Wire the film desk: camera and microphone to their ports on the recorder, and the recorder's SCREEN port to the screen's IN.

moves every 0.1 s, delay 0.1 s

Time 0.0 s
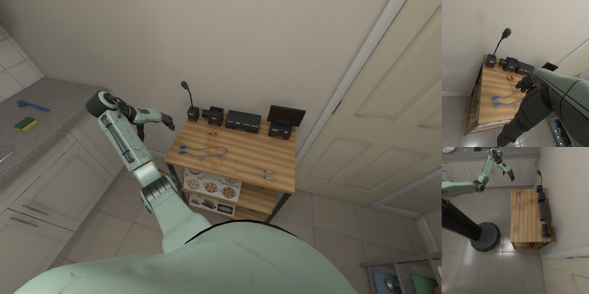C552 R421648384498600503575500566116t519487648i527625649m505626650r484626645e450632301 E523552

hold
Rm500498500
Ri497500500m500477498r500488501
Ri495500500m501448482r500451492
Ri493500499m502436455r502430465
Rm502454450r503440438
Rm502480464r504472445
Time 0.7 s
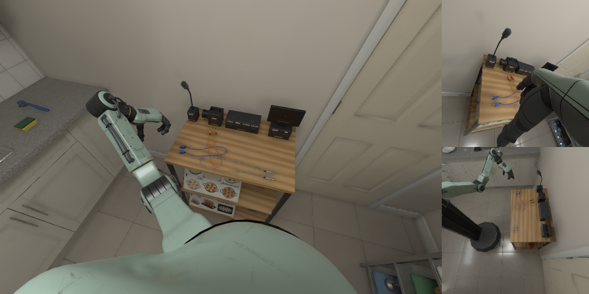C552 R421648384498600503575500566087t519487648i521622649m506563618r484563624e450632301 E523552

Rm501495486
Rm500498492r500500491
Ri500502499m500500494
R503501500t500501500i500501500m500500496
R509502500t500501500
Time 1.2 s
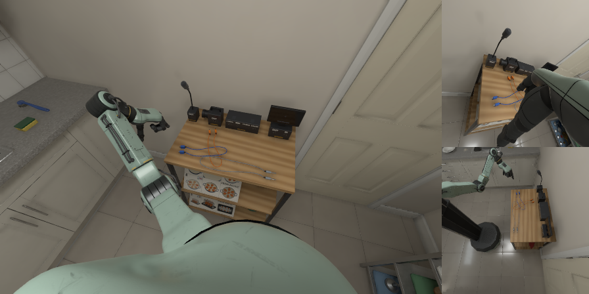C552 R421648384498600503575500566080t520487647i520619650m508553590r487548580e450632301 E523552

R519502501t500503501i500501500
R529503503t500505501
R540504506502503500500t500512503i500492502m500500498r500501498
R550505510504506500500t500503501i499500500m500500499r500501500
R556507512505508500500t500503499i500499499m500500501
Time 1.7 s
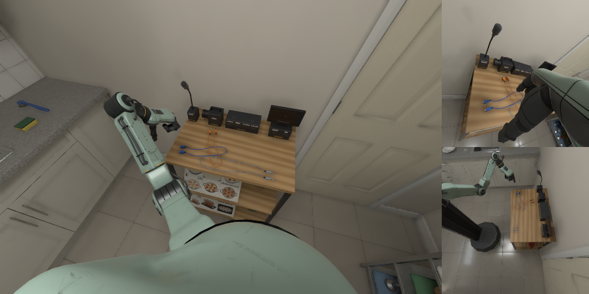C552 R437649386498600505577499564069t520496650i520615651m508553589r487549579e457637301 E523552

R559508513505509499500t500500499m500500501r500500501
R560507513505509499500i500499499
R560507511506509499500t500503500i500496500
R560507509506509499500t500504500i500495500
R561508507506510499500t500504500i500495500
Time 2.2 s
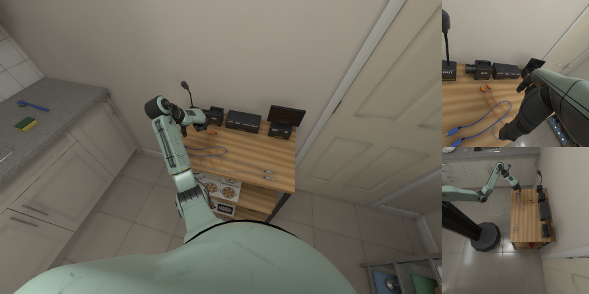C552 R470654393500599515587493549066t520498649i520614650m508553590r487549580e473645300 E523552

R561508505506510500500t500503500i500496500
R561508503506509500500t500504500i500495500
R561508500506509499500i500495500
R561508497506510499500t500503500i500495500
R561508494506510499500t500506500i500495500
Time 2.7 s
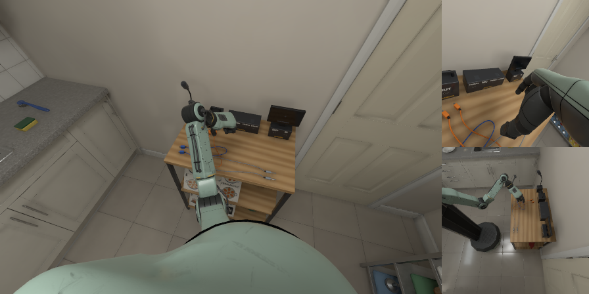C552 R504658396503597526594488532057t520504649i520606650m508553590r487549580e488652296 E523552

R561508491506510499500t499503500i499495500
R560508488507510499500t499506500i499495500
R559509485507510499500t500503500i500496500
R558509482506510499500t500506500i500495500
R557509479506510499500t500503500i500496500
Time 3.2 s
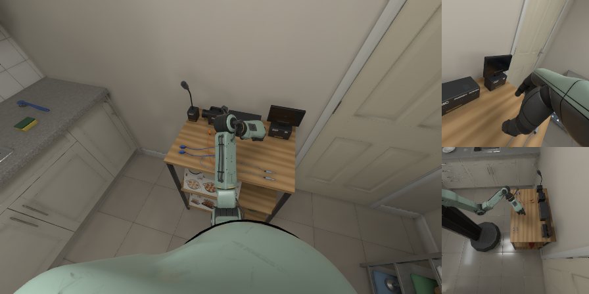C552 R538662390509593536598485512046t520510649i519598650m508553590r487549580e501658288 E523552

R556508476506511499500t500506500i500495500
R555509472506511499500i500496500
R553509470507510499500t500507500i500495500
R551509467506510499500t500504500i500495500
R549508464506511499500t500504500i500495500
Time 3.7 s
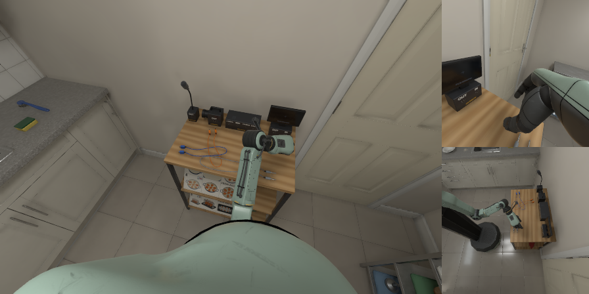C552 R569667375517588544598485491035t520518649i519592650m508552590r487549580e509663276 E523552

R547509461506511499500t500504500i500495500
R545509459506510499500t500504500i500494500
R543509457506510499500t500505500
R541509454506510499500t500505500i500494500
R539509452506510499500t500505500
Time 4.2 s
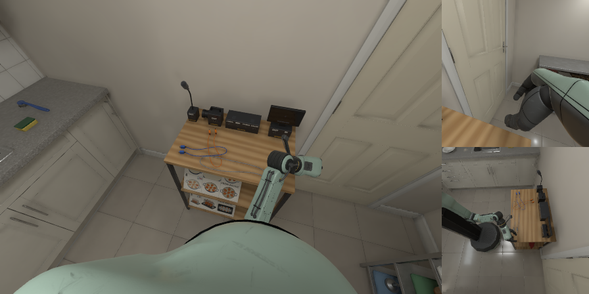C552 R595672353527582550595487471025t519524649i520584650m508552589r487549580e512667262 E523552

R536509451506511499500t500505500i501495500
R533509450506511499500t500506500i501496500
R531509448505510499500t500506500
R530509446505510499500t500504499i500496499
R527509445505510499500t501508498i501492498m500500497r500500497
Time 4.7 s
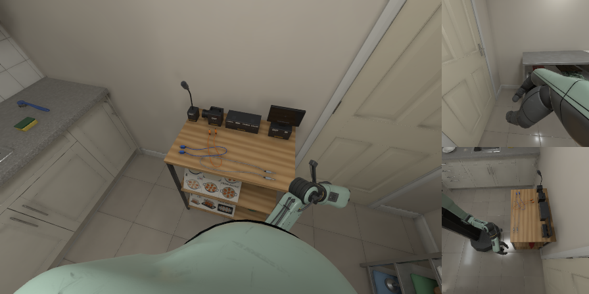C552 R615676324537576553588491453014t520532649i521578650m508552589r487549580e510669249 E523552

R525509444505510499500t500502500i499500500m500500501r500499500
R523509443505510500500m500500501
R522508443505510500500t499498501i499504501
R521508443505509499500
R519509443505509499500
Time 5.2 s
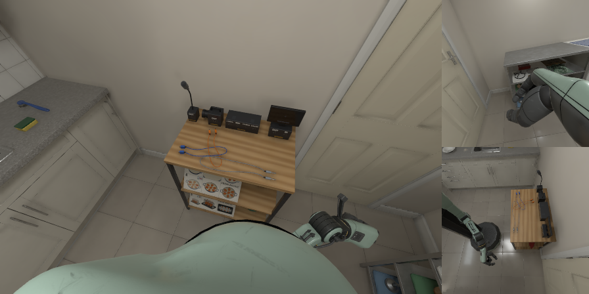C552 R629681293546570554578497438011t520535649i521577650m508552590r487548580e504670241 E523552

R517509447504508499500
R515507454502506499500
R514506462501504500500
R513505471
R511503480
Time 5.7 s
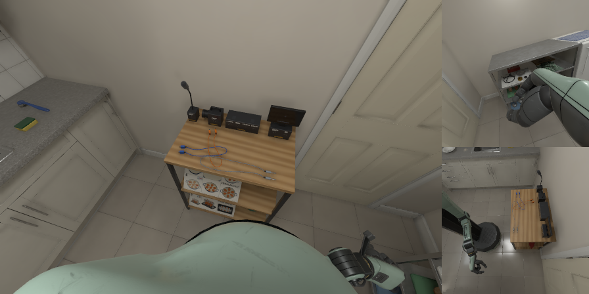C552 R638685267552567554571501430011t519535649i520577650m508552590r487548580e502670240 E523552

R508502488
R505501494
hold
hold
hold
B500500502
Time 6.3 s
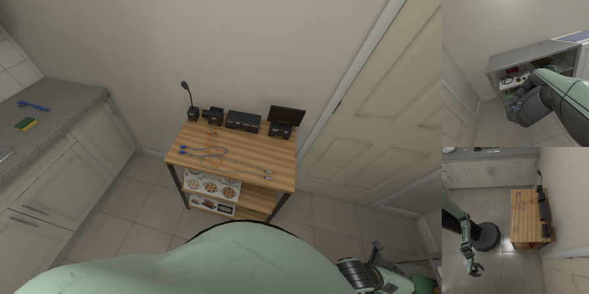C552 R641686262552567553571500430011t519535649i520577650m508552590r487548580e504670240 E523552

B500500506
B500500513
B500500519
B500500525
R500500501 B500500531
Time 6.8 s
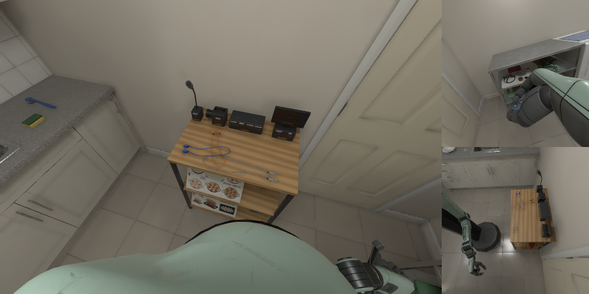C552 R641686262552567553571500430011t519535649i520577650m508552590r487548580e504670240 E523552

B500500537
B500500542
B500500546
B500500551
R500500501 B500500555
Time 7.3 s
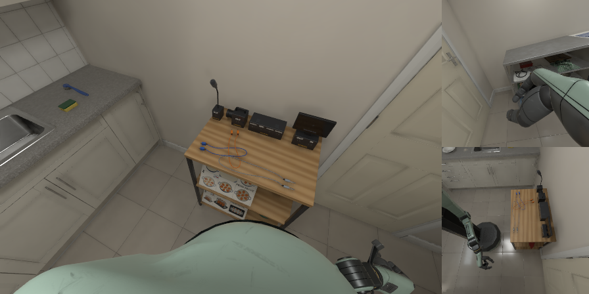C552 R641686262552567553571500430011t519535649i520577650m508552590r487548580e504670240 E523552

B500500558
B500500561
B500500563
B500500565
B500500567
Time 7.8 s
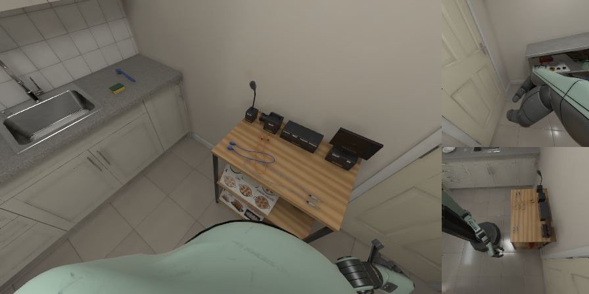C552 R641686263552567553571500430011t519535649i520577650m508552590r487548580e504670240 E523552

B500500568
B500500568
B500500567
B500500566
B500500565
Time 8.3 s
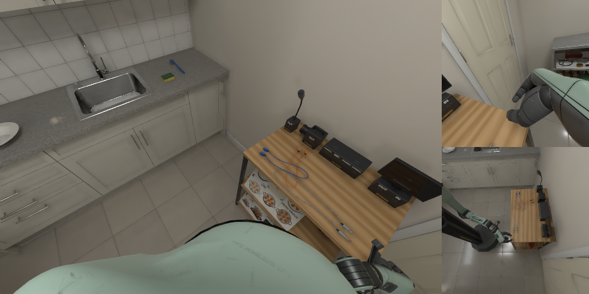C552 R641686263552567553571500430011t519535649i520577650m508552590r487548580e504670240 E523552

B500500563
B500500560
B500500557
B500500553
B500500549
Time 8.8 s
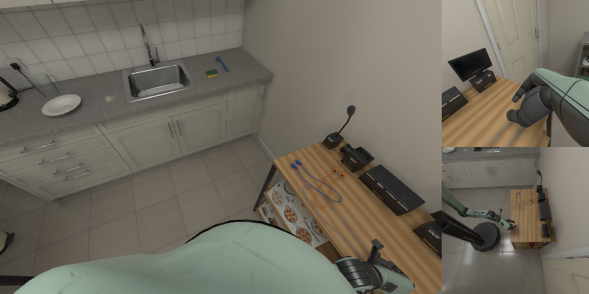C552 R641686263552567553571500429011t519535649i520577650m508552590r487548580e504670240 E523552

B500500544
B500500539
B500500533
R500500499 B500500528
B500500522
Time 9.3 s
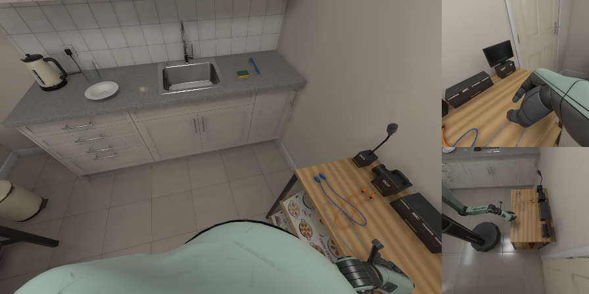C552 R641686263552567553571500429011t519535649i520577650m508552590r487548580e504670240 E523552

B500500516
R500500499 B500500510
hold
B504500500
B512500500
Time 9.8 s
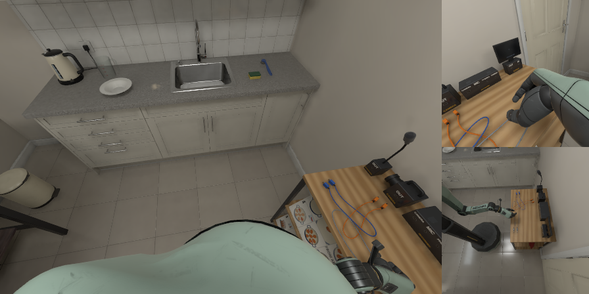C552 R641686262552567553571500430011t519535649i520577650m508552590r487548580e504670240 E523552

B521500500
B529500499
B537500499
B543500500
B548500500
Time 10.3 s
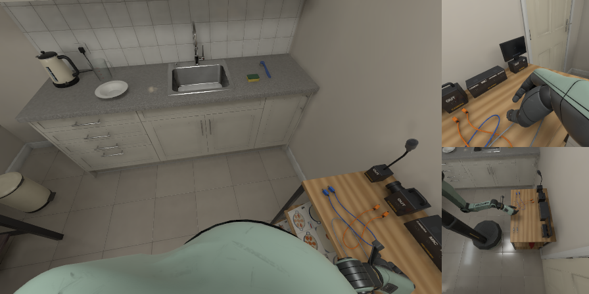C552 R641686262552567553571500430011t519535649i520577650m508552590r487548580e504670240 E523552

B553500500
B557500500
B560500500
B561500500
B560500500
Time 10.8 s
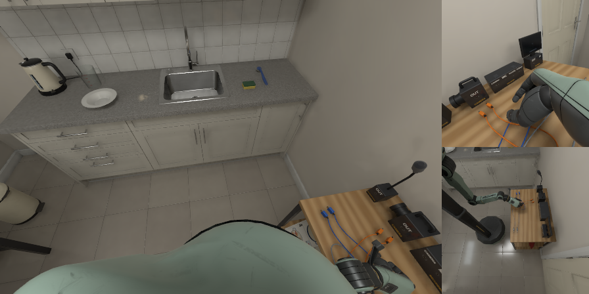C552 R641686262552567553571500430011t519535649i520577650m508552590r487548580e504670240 E523552

B559500500
B557500500
B553500500
B548500500
B542500500
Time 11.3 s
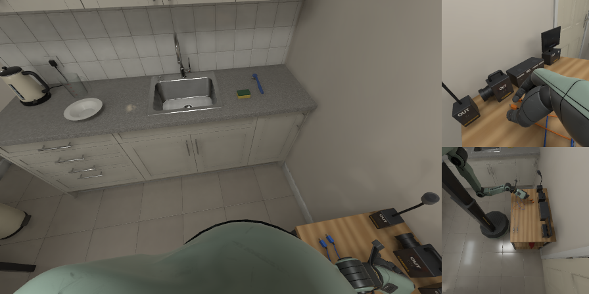C552 R641686262552567553571500430011t519535649i520577650m508552590r487548580e504670240 E523552

B535500500
B528500500
B520500500
B511500500
B503500498
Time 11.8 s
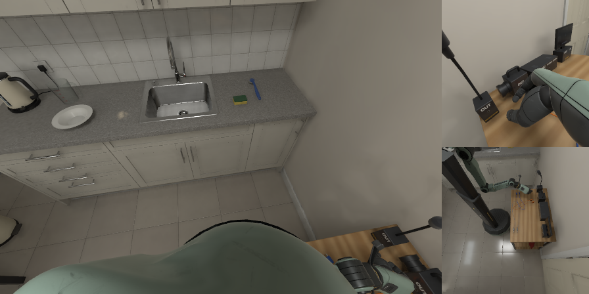C552 R641686262552567553571500430011t519535649i520577650m508552590r487548580e504670239 E523552

B500500488
B500500473
R500500499 B500500460
R501500500 B499500453
B500500451
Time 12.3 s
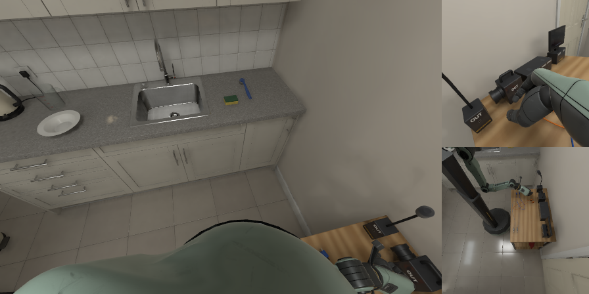C552 R641686262552567553571500429011t519535649i520577650m508552590r487548580e504670240 E523552

B500500455
B500500464
B500500478
hold
R500500502
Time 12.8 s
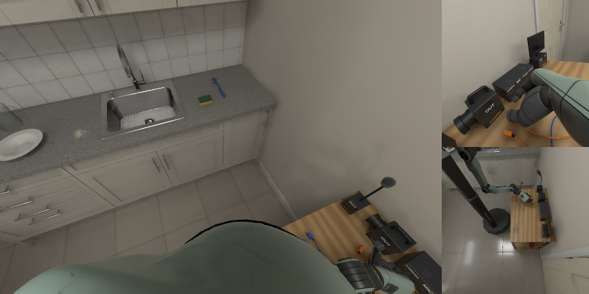C552 R641685262552567553571500430011t519535649i520577650m508552590r487548580e504670240 E523552

hold
hold
hold
E496500
E481500
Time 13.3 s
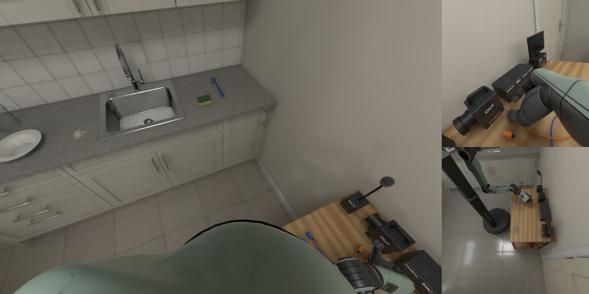C552 R641686262552567553571500430011t519535649i520577650m508552590r487548580e504670240 E523552

E455501
E425501
E396502
E372502
E353502
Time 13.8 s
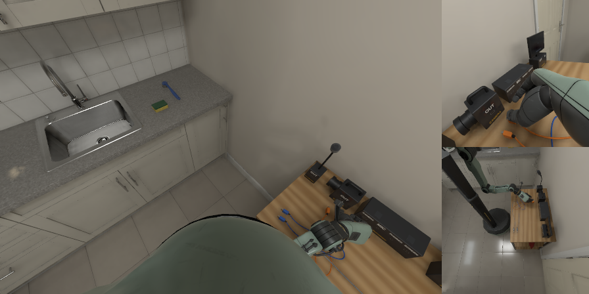C553 R620685310531567568591500458011t519535649i520577650m508552590r487548580e499670242 E503552

E342502
E339502
E344502
E358502
E378502
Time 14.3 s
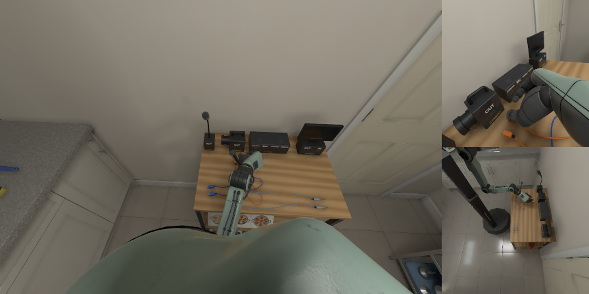C553 R516685376469567568591500541011t519535649i520577650m508552590r487548580e488670240 E454553

E405502
E436501
hold
hold
hold
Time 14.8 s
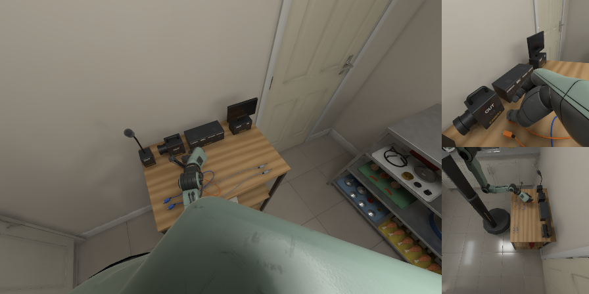C554 R453685371444567549566500575011t519535649i520577650m508552590r487548580e483669236 E429553

hold
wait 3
R501499499
R503500499
R505512499
R506526498
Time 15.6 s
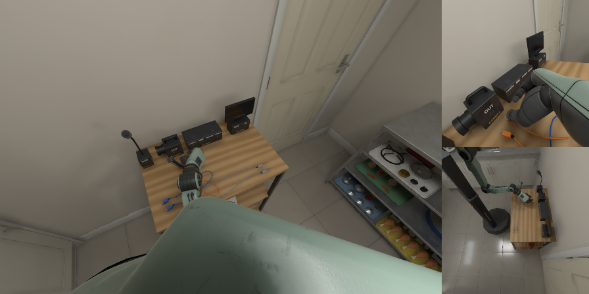C554 R452685371444567549565500576011t519535649i520577650m508552590r487548580e483670236 E429553

R504532498500499500500
R502530500
R501522501
R500514500
R500506500
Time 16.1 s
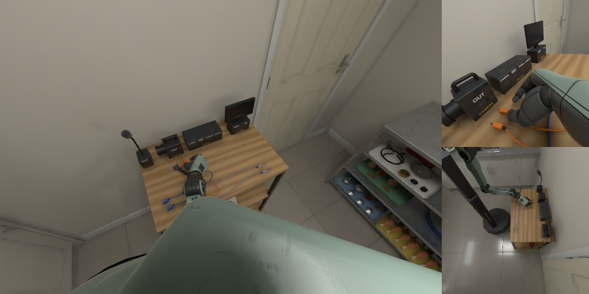C554 R454700370443567548564500577011t519535649i520577650m508552590r487548580e484670233 E429553

R500502500
hold
hold
hold
R496502504
R492505507
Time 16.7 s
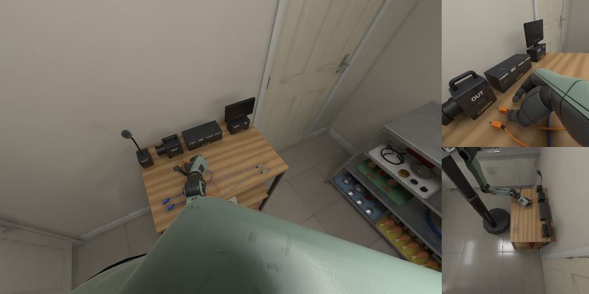C554 R454701370443567548565500576011t519535649i520577650m508552590r487548580e484670233 E429553

R490508510
R489511511
R491511509
R495508505t500502500i500498500
R497504501t500504499i500497499r500501500
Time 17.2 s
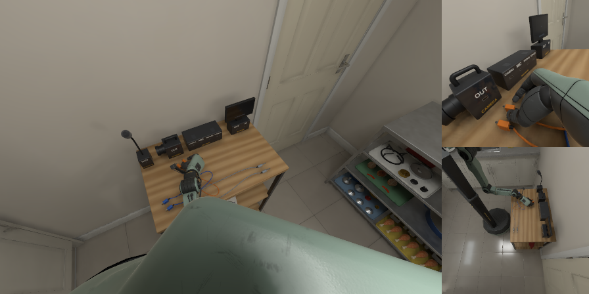C554 R449707375443567548564500576011t519535649i520577650m508552590r487548580e483669239 E429553

Rt501509498i501493498m500500498r500501498
R499500499t500503500i500498500m500500499r500501500
Rt500501500
R499501499t500508498i501492498m500500499r500500499
Rt499500500i500499500m500500501r500499500
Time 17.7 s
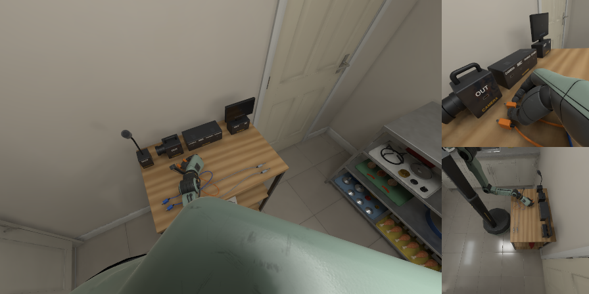C554 R448707375443567548565500576004t520540648i521574650m508552588r487549580e482669239 E429553

R499501499t499502501i500498501
R500501500t501506498i501494498m500500499r500500499
R501497500t502518493i503482493m500500496r500500497
R502491501499501501500t502522491i504479491r500500496
R505486503493503508500t502517494i503484494m500500496r500500496
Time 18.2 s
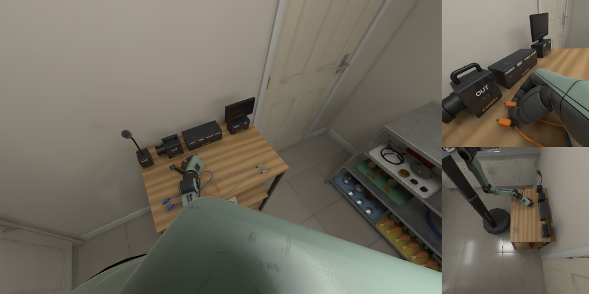C554 R448706375443567548565500576000t520544647i522569649m508553586r487548577e483669239 E429553

R509485504486505515500t502518494i503483494m500500496r500500497
R512486506482507520500t503519493i503481493m500500496r500500497
R513487507479508523500t503522491i503478491m500500496r500501497
R513490507478508524500t503524490i504475489m500500496r500501497
R513492507478507524500t504525490r500501497
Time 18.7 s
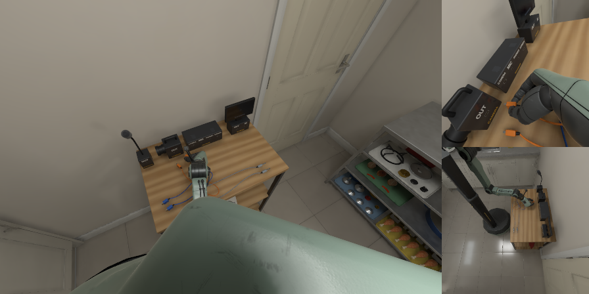C554 R453699378427557537565544561000t519545647i522569649m508553580r487549572e482668248 E429553

R513494507478507523500t504526490i505474489m500500497r500501497
R514496507478508523500t504525490i502474488m500501497
R514498508477508524500
R513499509477508524500t506525490m500501499r499502499
R512501509478508524500
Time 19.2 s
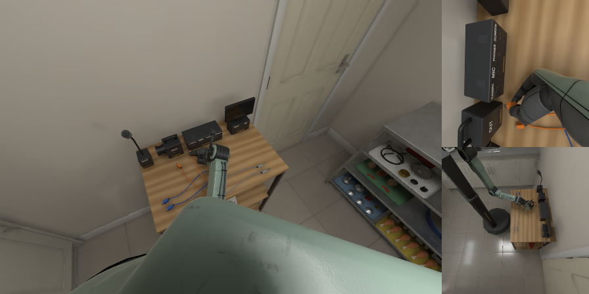C554 R459695381410532531540589524000t518545647i522570649m508554576r487550568e487664266 E429553

R511503509479508523500
R509505510480507521500
R506507511483506518500
R503508510490503510500
R500508508
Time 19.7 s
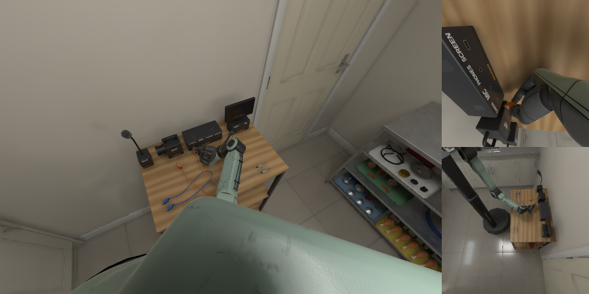C554 R463697387407507536502599486000t518545647i522570649m508554576r486552568e495656282 E429553

R499505504
R499501502
hold
R500500500
hold
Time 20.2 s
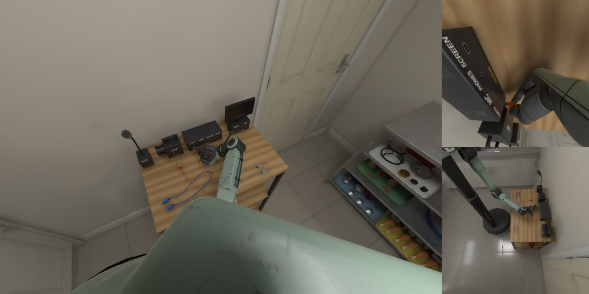C554 R463699389407507536502599485000t518545647i522570649m508554576r486552568e496654285 E429553

Rt507525490
R499500500
R498502501499501500500
R497503503497501501500
R497503504497501501500
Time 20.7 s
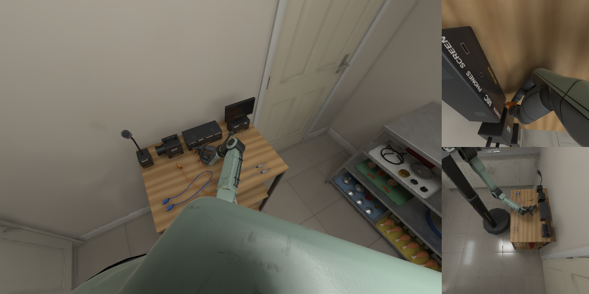C554 R463700389407507537501599484000t519545647i522569649m508554576r486552568e496654285 E429553

R497502505498501500500
R497501505
R498500505
R498500504499500500500
R498500504
